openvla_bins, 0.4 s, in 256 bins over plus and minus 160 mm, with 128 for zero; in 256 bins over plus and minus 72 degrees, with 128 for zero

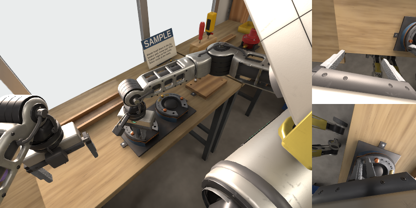R -56 113 613, 6 69 72, -96 -17 24, 13. L -222 160 442, 6 70 71, 84 -42 33, 110. Base. Camera 582, -6 -69 -72

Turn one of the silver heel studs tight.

128 129 129 128 131 131 0 128 128 128 128 128 128 255 128 128 128
